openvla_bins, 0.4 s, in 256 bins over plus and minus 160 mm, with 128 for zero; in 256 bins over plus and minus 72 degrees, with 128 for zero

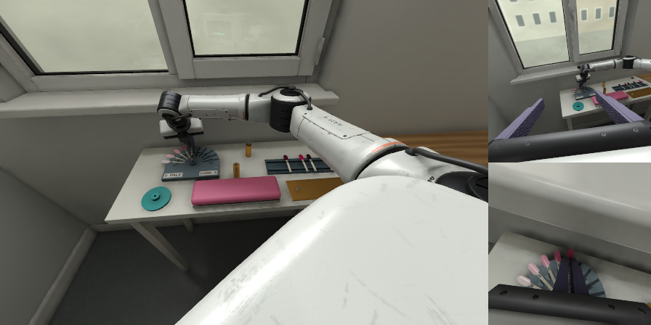R -222 -77 677, -12 28 95, 97 -17 17, 6. L -347 97 48, 5 -44 90, 100 2 -4, 128. Base. Head -40 45. Camera 470, 0 -71 -71

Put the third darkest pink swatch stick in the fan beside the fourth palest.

128 133 133 127 127 127 0 128 128 128 128 128 128 255 128 128 128 128 128
